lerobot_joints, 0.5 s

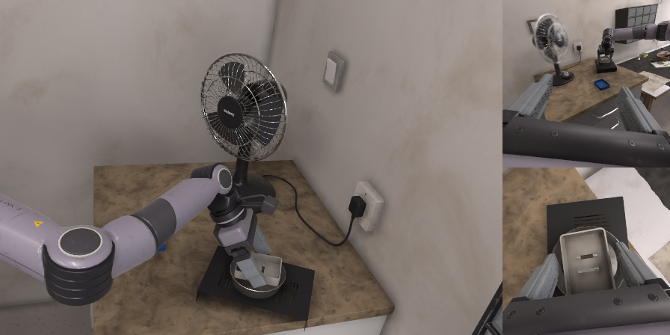R joints 23 84 -23 87 -128 79 72, 410 -679 76, 20 -53 -83, -94 -35 1, 83. L joints 30 28 -20 143 -107 58 -19, 332 25 269, 28 -96 -7, -92 -25 -31, 94. Torso joints 391. Camera -234 -912 692, 79 35 -50, 47 -87 13
{"right_j1.pos": 23.2, "right_j2.pos": 84.3, "right_j3.pos": -22.6, "right_j4.pos": 87.2, "right_j5.pos": -127.7, "right_j6.pos": 78.7, "right_j7.pos": 71.8, "right_grip.pos": 88, "left_j1.pos": 30.4, "left_j2.pos": 27.7, "left_j3.pos": -20.3, "left_j4.pos": 142.7, "left_j5.pos": -107.4, "left_j6.pos": 58.2, "left_j7.pos": -19.2, "left_grip.pos": 100, "t1.pos": 390.5}

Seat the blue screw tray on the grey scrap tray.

{"right_j1.pos": 24.8, "right_j2.pos": 88.0, "right_j3.pos": -20.8, "right_j4.pos": 94.0, "right_j5.pos": -124.4, "right_j6.pos": 84.4, "right_j7.pos": 73.9, "right_grip.pos": 88, "left_j1.pos": 30.4, "left_j2.pos": 27.8, "left_j3.pos": -20.3, "left_j4.pos": 142.7, "left_j5.pos": -107.3, "left_j6.pos": 58.1, "left_j7.pos": -19.3, "left_grip.pos": 100, "t1.pos": 390.6}
